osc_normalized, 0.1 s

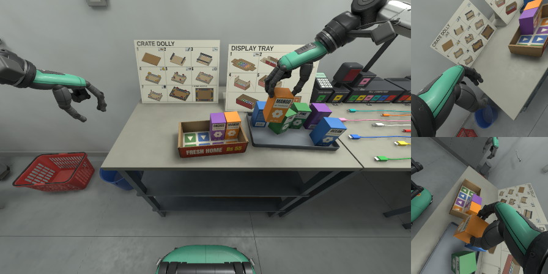R 551 -240 213, 0 0 -100, 11 99 0, 49, tips 15 14 125, 24 78 125, 7 78 125, -10 42 56, -22 42 51. L 488 341 187, 0 0 -100, -90 44 0, 42, tips 15 -19 124, 24 -75 125, 7 -75 125, -10 -40 66, -21 -39 59. Base. Head 0 38. Camera 157 0 438, 68 0 -74, 0 -100 0

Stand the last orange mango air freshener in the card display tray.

[-0.021, 0.068, 0.014, 0.000, 0.000, 0.027, 0.29, 0.000, 0.000, 0.000, 0.000, 0.000, 0.000, 0.000, 0.000, 0.000, 0.000, 0.000, 0.000, 0.000, 0.000, 0.000, 0.000, 0.000, 0.000, 0.000, 0.000, 0.000, 0.13, 0.000, 0.000, 0.000, 0.000, 0.000, 0.000, 0.000, 0.000, 0.000, 0.000, 0.000, 0.000, 0.000, 0.000, 0.000, 0.000, 0.000, 0.000, 0.000, 0.000]
